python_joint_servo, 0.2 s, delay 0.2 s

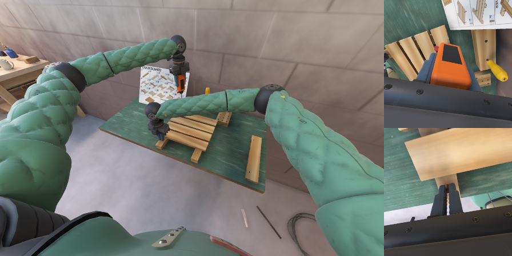R joints 84 0 -102 95 -98 78 -70, 594 289 52, 0 0 -100, -21 -98 0, 6. L joints 89 41 -84 88 89 -94 94, 883 229 264, 0 -1 -100, 73 -68 1, 42. Torso joints 688. Base. Head 11 45. Camera 145 19 649, 68 13 -72, 18 -98 0
right.servo_j([1.464, -0.004, -1.787, 1.667, -1.714, 1.363, -1.230])
right.gripper.move(0.006)
left.servo_j([1.558, 0.710, -1.470, 1.536, 1.551, -1.648, 1.648])
left.gripper.move(0.042)
torso.move(0.688)
base.move(0.000, 0.000, 0.000)
head.move(0.184, 0.790)

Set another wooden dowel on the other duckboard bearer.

right.servo_j([1.467, -0.008, -1.790, 1.666, -1.714, 1.369, -1.227])
right.gripper.move(0.021)
left.servo_j([1.560, 0.710, -1.469, 1.535, 1.552, -1.650, 1.648])
left.gripper.move(0.032)
head.move(0.183, 0.790)
